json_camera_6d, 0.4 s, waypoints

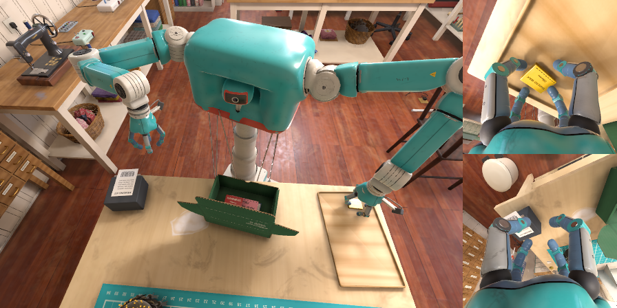R -278 -32 722, -6 70 71, 33 69 -65, 43, tips 0 -28 123, 28 0 123, 0 28 123, -28 0 123. L 468 186 791, 1 58 81, -12 81 -58, 58, tips 0 36 123, 35 0 123, 0 -36 123, -27 0 120. Base. Camera 1683, -2 -58 -81
{"right": {"position": [-0.278, -0.032, 0.722], "rotation": [0.944, -0.194, 0.268, 0.326, 0.686, -0.651], "gripper": 0.043, "thumb": [0.000, -0.028, 0.123], "index": [0.028, 0.000, 0.123], "middle": [0.000, 0.028, 0.123], "ring": [-0.028, 0.000, 0.123]}, "left": {"position": [0.468, 0.186, 0.791], "rotation": [0.992, 0.095, -0.077, -0.122, 0.806, -0.579], "gripper": 0.058, "thumb": [0.000, 0.036, 0.123], "index": [0.035, 0.000, 0.123], "middle": [0.000, -0.036, 0.123], "ring": [-0.027, 0.000, 0.120]}, "base": [0.000, 0.000, 0.000]}

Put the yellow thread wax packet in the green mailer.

{"right": {"position": [-0.278, -0.032, 0.721], "rotation": [0.944, -0.194, 0.268, 0.326, 0.687, -0.650], "gripper": 0.043, "thumb": [0.000, -0.027, 0.123], "index": [0.028, 0.000, 0.123], "middle": [0.000, 0.029, 0.123], "ring": [-0.028, 0.000, 0.123]}, "left": {"position": [0.468, 0.188, 0.795], "rotation": [0.992, 0.091, -0.084, -0.122, 0.809, -0.575], "gripper": 0.063, "thumb": [0.000, 0.040, 0.123], "index": [0.039, 0.000, 0.123], "middle": [0.000, -0.040, 0.123], "ring": [-0.050, 0.000, 0.125]}, "base": [0.000, 0.000, 0.000]}
